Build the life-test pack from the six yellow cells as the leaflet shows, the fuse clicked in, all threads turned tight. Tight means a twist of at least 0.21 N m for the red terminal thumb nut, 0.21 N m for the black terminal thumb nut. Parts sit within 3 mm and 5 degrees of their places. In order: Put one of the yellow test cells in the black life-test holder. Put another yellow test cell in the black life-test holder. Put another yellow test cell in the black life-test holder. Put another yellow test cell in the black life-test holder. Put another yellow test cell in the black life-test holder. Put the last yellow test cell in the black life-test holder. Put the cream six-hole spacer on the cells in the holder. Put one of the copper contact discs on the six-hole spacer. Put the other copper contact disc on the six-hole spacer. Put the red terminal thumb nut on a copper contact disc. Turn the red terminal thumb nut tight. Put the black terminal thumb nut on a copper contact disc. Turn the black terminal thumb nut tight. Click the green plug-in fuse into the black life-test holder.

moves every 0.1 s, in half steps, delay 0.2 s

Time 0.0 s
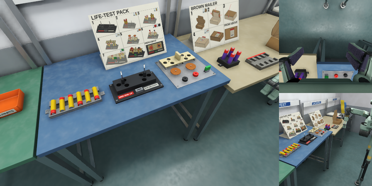C548 R617596335500600500409500459120e689554283

hold
B500501500
B500503500
B501507500
B502510500
B502513500
B503517500
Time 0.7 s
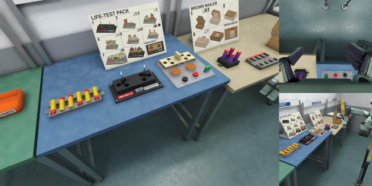C548 R617596335500600500409500459120e688554283

B503520500
B503523500
B504525500
B505529500
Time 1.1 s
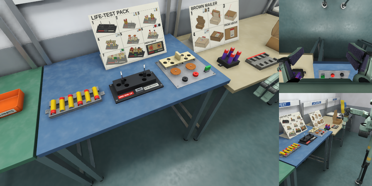C548 R609596333500600500409500459120e681554281

B505531500
B505533500
B505536500
B506538500
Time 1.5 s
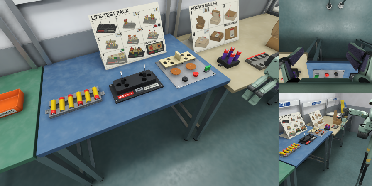C548 R597596330500600500409500459120e669554278

B506540500
B506540500
B506542500
B507544499
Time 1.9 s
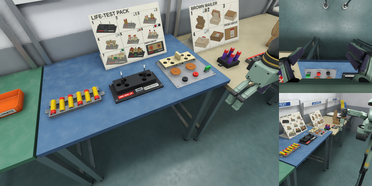C548 R584596326500600500409500459120e654554274

B507544500
B507544500
B507544500
B507546500
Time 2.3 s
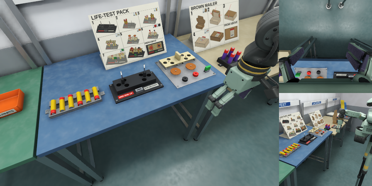C548 R563596320500600500409500459120e635554269

B507545500
B507545500
B507544500
B507543500
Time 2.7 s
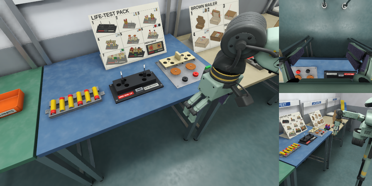C548 R544596315500600500409500459120e616554264

B506543500
B506542499
B506540499
B506538500
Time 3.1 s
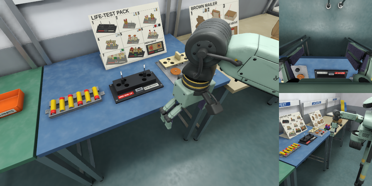C548 R526596310500600500409500459120e598554259

B506536500
B505534500
B505532500
B504529500
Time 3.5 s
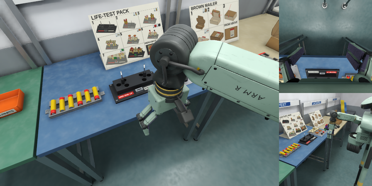C548 R510596306500600500409500459120e582554254

B504526500
B504523500
B503520500
B503517500
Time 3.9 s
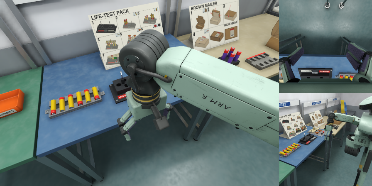C548 R499596303500600500409500459120e569554251

B502514500
B502511500
B501507500
B501504500
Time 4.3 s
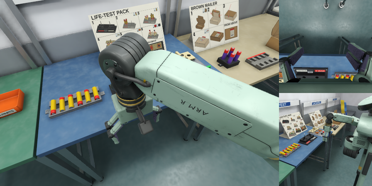C548 R491596301500600501409500459120e562554249

hold
hold
hold
R500500500500538500460e497490495
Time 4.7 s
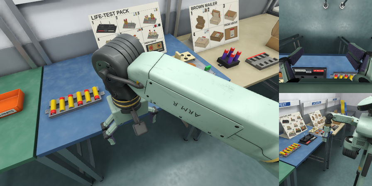C548 R488596300500600500409500459120e560554248

R500500500500576500460e498488492
R500500500500590500460e500500500
R500500500500588500460e500500500
R500500500500590500460e500500500
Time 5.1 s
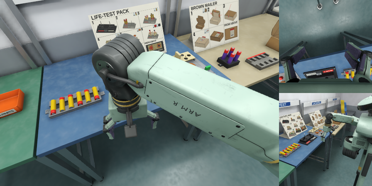C548 R488596300500600500400500494110e559553247

R500500500500592500460e500502500
R500500500500590500460e499498498
R500500500500592500460e501502502
R500500500500590500460e501502502
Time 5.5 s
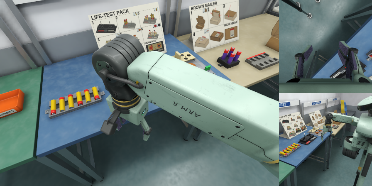C548 R488596300500600501413500550079e559553247

R498500501500584500467e499500503
R488502512500562500500
R476504523500536500500e487502537
R462508536500526500500e480508559
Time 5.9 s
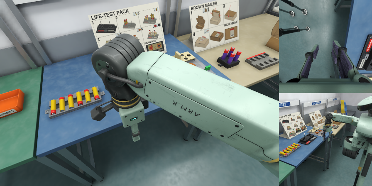C548 R488596300500600500468500595038e559553248

R455512544500528500500e471500563
R450512552500534500500e464504571
R446512553502534499500e461504570
R445512556503536501500
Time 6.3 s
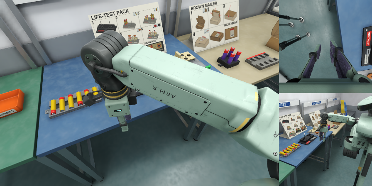C548 R481598307500600500487500599028e555553258

R443512557503536501500
R444510554501536502500e454506561
R444510554500536500500e451516564
R445514556502536499500e448508557
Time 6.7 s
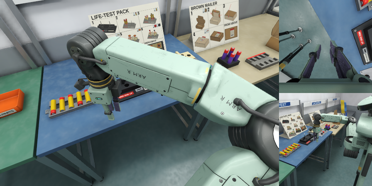C548 R467600321500600500517500599028e545551272

R444512554503536501500e446494544
R446510553503536501500e446500544
R446510553503536501500e445520552
R445512556503536501500e443522548
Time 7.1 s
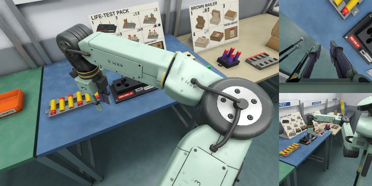C548 R455603333500600499544500590028e533553285

R445514556502536499500
R444512554502534499500
R444510554503536501500
R447510555503536501500
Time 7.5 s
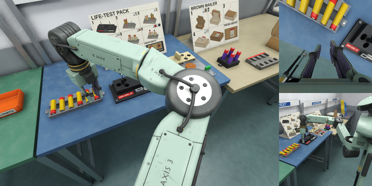C548 R443606345501600499566500575028e520556295

R445512556503536501500
R448512552503534501500
R451510549503532501500
R461508539503526501500
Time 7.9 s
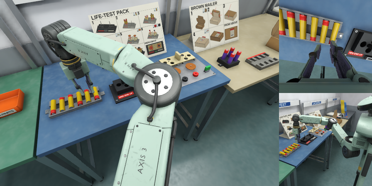C548 R432608356500600499584500555028e505557302

R470506530501520502500
R485502519
R496500506502502499500
hold
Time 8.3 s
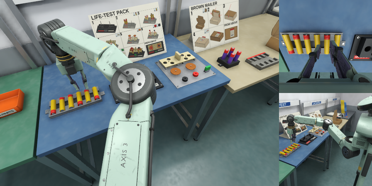C548 R424610364500600499592501539028e493559306

R500500500
hold
hold
hold
R500512504
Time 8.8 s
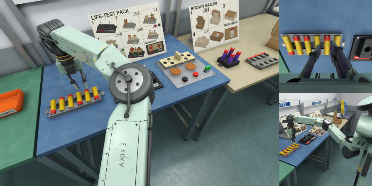C548 R424610364500600500592500539028e492559306

R502524508
R501534511
R501538511500498500500
R502540508
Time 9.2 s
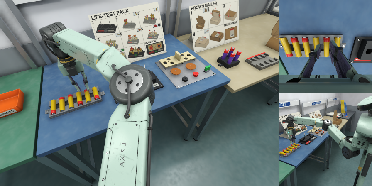C548 R424613366500600500592500539028e492560306

R503536505
R502526504
R501516502
R500508500
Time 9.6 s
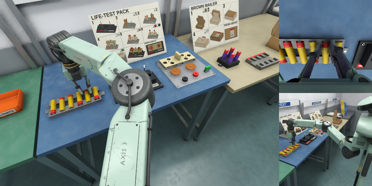C548 R424621367500600500592500540028e492564308

hold
R500506500500500500490
hold
hold
hold
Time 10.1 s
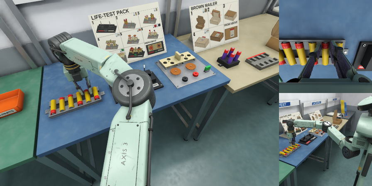C548 R424622367500600500592500540028e492565308

hold
R500506500
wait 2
R500492500
R500478500501500502500
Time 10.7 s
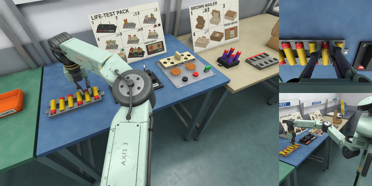C548 R424622367500600500592500540022e492565308

R503464501505496506500
R507460501510494511500
R508464503515492517500
R511470504520488522500
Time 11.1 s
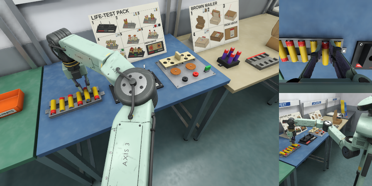C548 R425617367497600503591501541022e494563307

R513474503523486524500
R513478503524486526500
R513478505524486526500
R513478505522486527500
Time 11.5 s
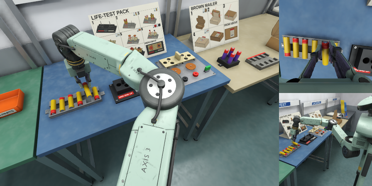C548 R426611368483597516587507549022e508561303

R513478505524486526500
R513478503525486528500
R513478503525486528500
R513478505524486526500
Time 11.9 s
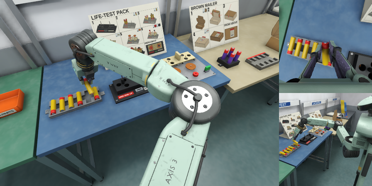C548 R430606369460586532578514561022e524565297

R513478503524486526500
R513478503524486526500
R515476504525486528500
R513476505525486528500
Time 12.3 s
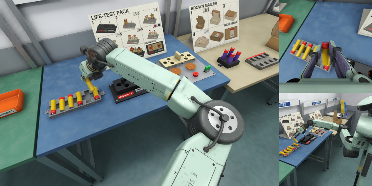C548 R432601370441569541568516571022e537575291

R513478503524486526500
R513478503524486526500
R514478502525484528500
R514476502525484528500
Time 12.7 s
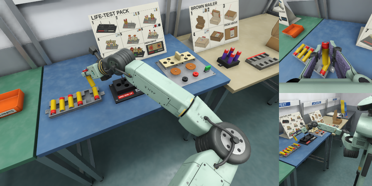C548 R435596370425548545557514581022e545591285

R514476502525486528500
R513476503524486526500
R512478501523486524500
R512480501523488524500
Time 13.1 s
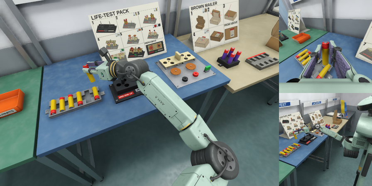C548 R439591371413523543546509589022e545610281

R509484500519490520500
R507486501514492515500
R504492500509496509500
hold
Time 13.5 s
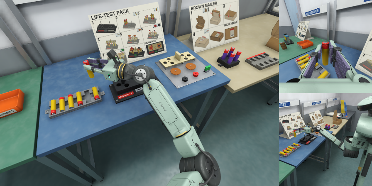C548 R441587371407505538538502593022e539626279

hold
hold
Re511484499
R498498501e531456496
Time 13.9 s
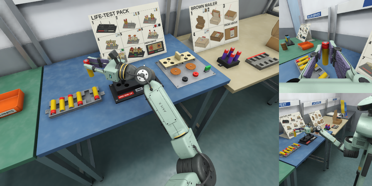C548 R441586371407500536536500593022e537629279

Re544436494
R503500501e543432492
Re537430493
Re530432494
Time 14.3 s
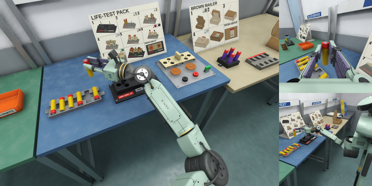C548 R441586371407500536536500593022e543621278

Re526434494
Re519438497
Re514440497
Re512444496
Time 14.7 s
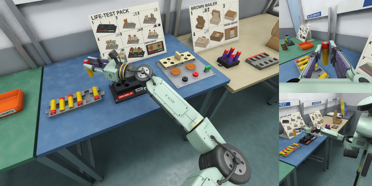C548 R441586371407500536536500593022e549607277

Re508442498
Re507442496
R503500501e504452498
hold
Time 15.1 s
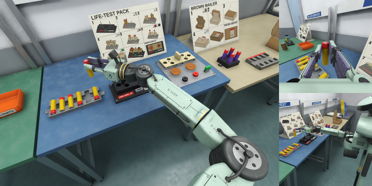C548 R441586371407500536536500593022e552594276

hold
hold
hold
R513498505500508500500
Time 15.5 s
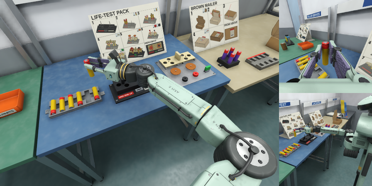C548 R441586371407500536536500593022e552588276

R529496508500516500500
R544496512500524500500
R550496515500530500500
R553496516500534500500
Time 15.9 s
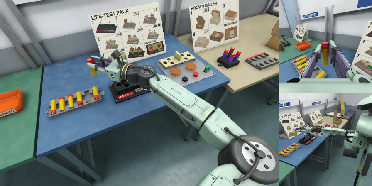C548 R444586372409500541541500591022e554588274

R551494517500536500500
R548494516500536500500
R542496513500536500500
R539498512500536500500
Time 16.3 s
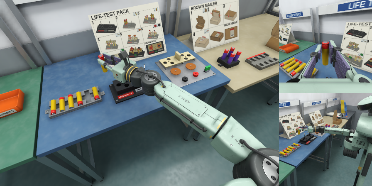C548 R457585376424500565565500576022e559586266

R537498513500538500500e505492488
R532496511500536500500e499492498
R527498509500536500500
R521498505500536500500
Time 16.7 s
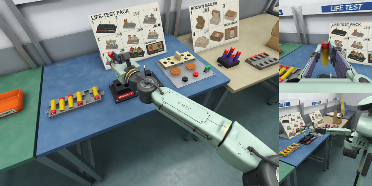C548 R464584378441500581581500559022e561583262

R513498505500536500500
R506498504500538500500
R501500502500538500500
R500502500500538500500
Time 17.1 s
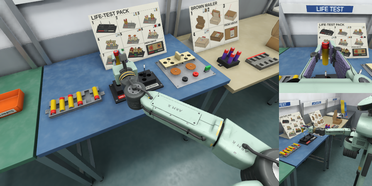C548 R469584380468500595595500532022e560581264

R501502502500536500500
R501506502500534500500
R500516500500530500500
R500532500500522500500
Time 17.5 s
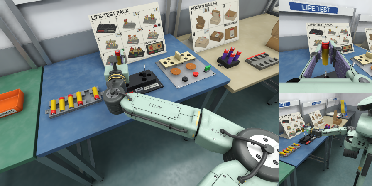C548 R470584380492500600600500508021e554579274

R500546500500516500500
R501556502
R498560501
R498556501
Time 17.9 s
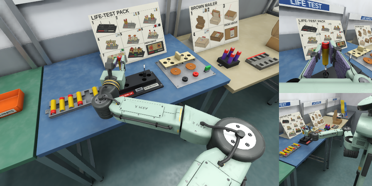C548 R470592379510500600600500490021e547582282

R498544501500500500500
R500524500
hold
hold
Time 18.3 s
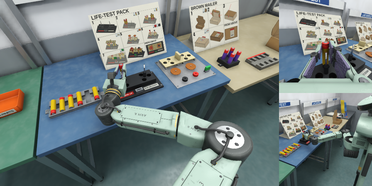C548 R470602380510500599599500490021e546589283

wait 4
R501500497
R501500493
R501500493
R502500495
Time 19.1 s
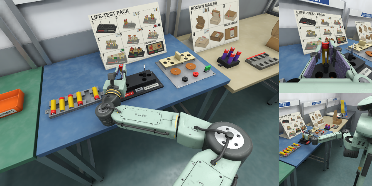C548 R470603379510500599599500490021e546590283

R503500496
hold
R500500500
R500500500502500499500
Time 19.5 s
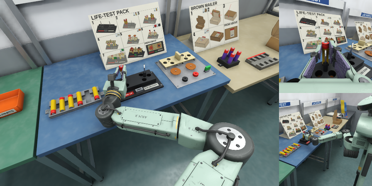C548 R471603378510500599599500490021e547590283

hold
hold
hold
R500506500
